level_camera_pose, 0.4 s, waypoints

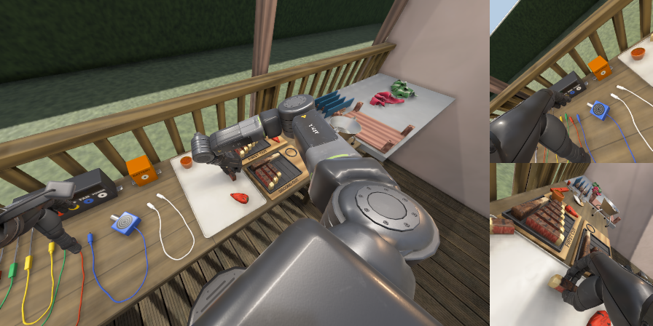R -43 566 443, 0 100 0, 85 0 52, 14, tips 15 30 125, 24 59 126, 7 59 125, -10 40 63, -21 39 57. L -373 376 131, 0 100 0, 65 0 -76, 96, tips 15 12 123, 21 -106 124, 4 -106 125, -13 -107 122, -28 -104 102. Base. Head -41 47. Camera 610, 2 76 65, 100 -3 0
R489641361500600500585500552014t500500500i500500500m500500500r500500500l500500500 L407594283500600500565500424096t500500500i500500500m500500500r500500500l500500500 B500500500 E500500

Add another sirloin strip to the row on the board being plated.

R490628361500600500585500552000t501510497i499495498m500495498r500500497l501501497 L407594283500600500566500424096 E501500
